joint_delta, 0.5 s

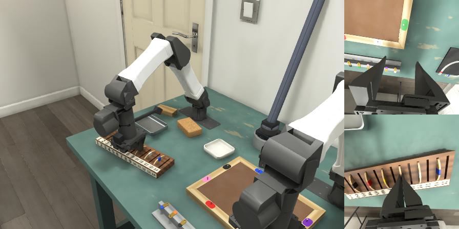R joints 12 34 81 71 90 -1, 399 -231 38, -10 -2 -99, -23 97 0, 3. L joints 0 25 76 79 88 -3, 396 294 109, -2 -3 -100, 5 100 -3, 75. Camera 821 468 649, -54 -67 -51, -78 62 0

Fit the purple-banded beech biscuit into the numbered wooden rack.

R497501477518498498515
